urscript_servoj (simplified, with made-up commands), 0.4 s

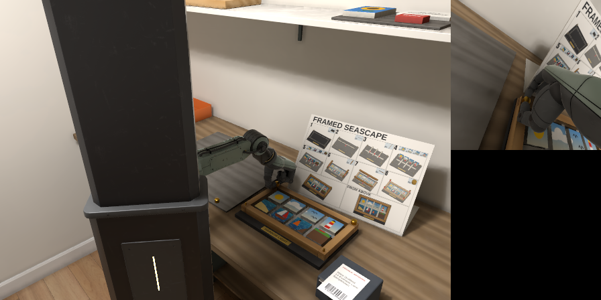R joints 63 -8 101 1 -56 -2, 305 -388 37, 0 -1 -100, 48 -88 1, 4, tips 23 38 128, 25 69 129, 8 54 76, -13 51 68. Torso joints 776. Base. Camera -776 -137 782, 88 -5 -47, -7 -100 -3
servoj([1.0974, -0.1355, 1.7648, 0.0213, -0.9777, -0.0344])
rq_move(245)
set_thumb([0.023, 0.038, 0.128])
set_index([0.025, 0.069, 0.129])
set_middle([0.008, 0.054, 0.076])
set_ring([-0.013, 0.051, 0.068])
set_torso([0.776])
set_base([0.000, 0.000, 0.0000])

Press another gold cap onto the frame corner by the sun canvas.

servoj([1.0901, -0.1365, 1.7794, 0.0046, -0.9965, -0.0264])
rq_move(243)
set_thumb([0.023, 0.037, 0.128])
set_index([0.025, 0.071, 0.129])
set_base([0.000, 0.000, -0.0005])
